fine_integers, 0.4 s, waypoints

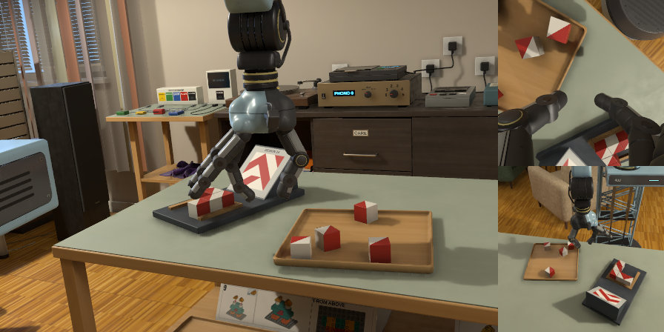R 565 -238 105, -1 3 -100, -43 90 3, 38, tips 0 -32 176, 30 124 157, 0 30 178, -30 125 157. Camera -309 -526 380, 91 33 -25, 32 -94 -9
56535,-23816,10472,6854,-30602,-489,3841,0,-3196,17612,3034,12435,15726,0,2975,17848,-3034,12458,15689

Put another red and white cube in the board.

49874,-31265,7873,2752,-31214,-535,3874,0,-3231,17603,3034,12424,15737,0,2986,17842,-3034,12470,15677
